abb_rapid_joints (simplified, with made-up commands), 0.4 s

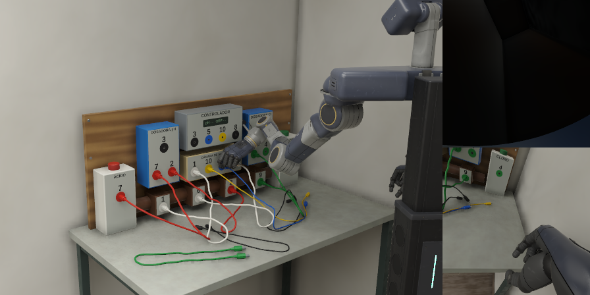R joints -4 -28 -2 130 20 -57 -4, 338 -96 118, 10 33 -94, 97 16 16, 13, tips 14 27 125, 15 67 126, 6 44 75, -10 40 66, -21 39 60. L joints 29 51 -33 50 -27 -107 117, 528 510 148, 9 35 -93, 61 -76 -22, 0, tips 16 -37 104, 19 -58 107, 7 -45 62, -10 -43 56, -22 -42 51. Torso joints 643. Base. Camera -1440 695 769, 96 -8 -26, -8 -100 1
T_ROB_R: MoveAbsJ [-3.8,-28.3,-1.8,130.0,19.8,-56.6,-3.8], v10, fine, tool0;
T_ROB_R: g_MoveTo 12.8;
T_ROB_R: Set_thumb [14.4,27.4,124.6];
T_ROB_R: Set_index [15.5,66.7,125.7];
T_ROB_R: Set_middle [6.0,43.6,74.6];
T_ROB_R: Set_ring [-9.8,40.1,65.9];
T_ROB_R: Set_little [-21.4,38.8,59.9];
T_ROB_L: MoveAbsJ [29.4,51.5,-33.1,49.9,-26.8,-107.1,117.1], v10, fine, tool0;
T_ROB_L: g_MoveTo 0.0;
T_ROB_L: Set_thumb [15.9,-36.7,104.5];
T_ROB_L: Set_index [18.6,-57.5,106.6];
T_ROB_L: Set_middle [6.5,-44.7,62.4];
T_ROB_L: Set_ring [-10.0,-43.4,55.5];
T_ROB_L: Set_little [-21.9,-42.0,50.9];
Set_torso [643.1];
Set_base [0.0,0.0,0.0];

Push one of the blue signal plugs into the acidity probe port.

T_ROB_R: MoveAbsJ [-3.8,-27.8,-1.9,129.8,19.5,-56.9,-3.6], v10, fine, tool0;
T_ROB_R: g_MoveTo 13.1;
T_ROB_R: Set_thumb [14.6,27.4,124.7];
T_ROB_R: Set_index [15.9,66.4,126.1];
T_ROB_R: Set_middle [5.9,43.6,74.7];
T_ROB_R: Set_ring [-9.9,39.4,65.4];
T_ROB_R: Set_little [-21.2,38.8,60.0];
T_ROB_L: MoveAbsJ [27.1,55.0,-32.0,42.7,-26.1,-105.2,119.4], v80, fine, tool0;
T_ROB_L: Set_thumb [21.7,-60.1,87.2];
T_ROB_L: Set_index [25.5,-31.0,86.6];
T_ROB_L: Set_middle [6.5,-44.8,62.4];
T_ROB_L: Set_ring [-10.1,-43.6,55.3];
T_ROB_L: Set_little [-21.3,-41.1,50.9];
Set_base [0.2,0.0,0.0];
